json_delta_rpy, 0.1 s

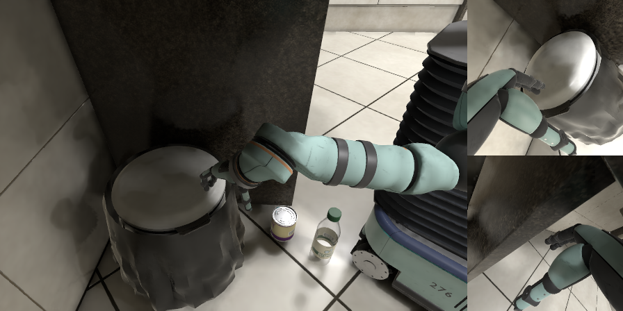R 497 57 749, 0 0 -100, 100 0 0, 81, tips 13 -10 103, 18 89 104, 3 90 105. L 432 503 437, 2 0 -100, -99 -11 -2, 81, tips 13 10 103, 18 -89 104, 3 -90 105. Camera 156 772 884, 52 -54 -66, -73 -68 -2

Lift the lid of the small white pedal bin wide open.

{"right": {"position": {"x": 0.0, "y": 0.1, "z": 0.0}}, "left": {"position": {"x": -12.0, "y": 6.9, "z": -19.3}, "rotation": {"roll": 0.3, "pitch": -0.3, "yaw": 0.4}}}
